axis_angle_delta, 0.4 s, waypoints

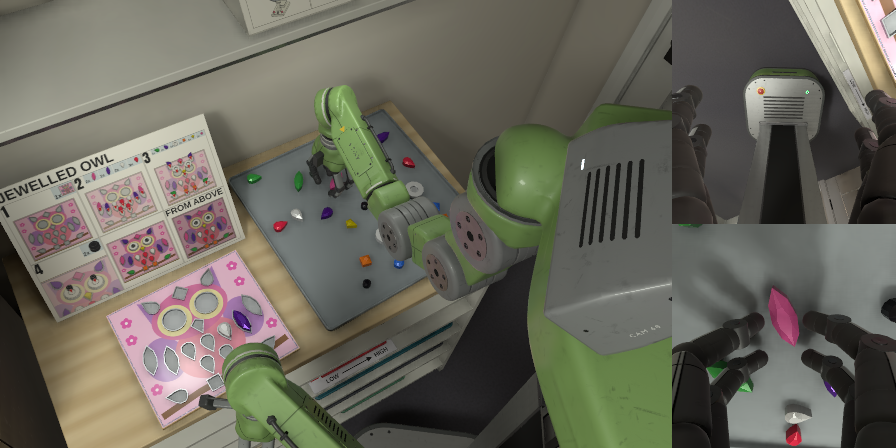R 339 -603 26, 0 0 -100, -75 66 0, 30, tips 18 -23 147, 18 23 147, -18 23 146, -18 -23 147. L 389 6 136, 0 0 -100, 0 -100 0, 126, tips 18 74 147, 18 -74 147, -18 -74 147, -18 74 147. Base. Camera 291 284 1224, 2 -54 -84, -99 -11 5

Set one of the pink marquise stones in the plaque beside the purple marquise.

right position: 0.0 0.1 -0.6; rotation: -0.14 -0.94 -0.32 0.1; gripper: 3.0; thumb: 0.0 0.1 0.0; index: 0.0 -0.1 0.0; middle: 0.0 0.0 0.0; ring: 0.0 0.1 0.0
left position: 0.0 0.0 0.0; rotation: -0.77 -0.62 0.14 0.1
base: 0.0 0.0 0.0
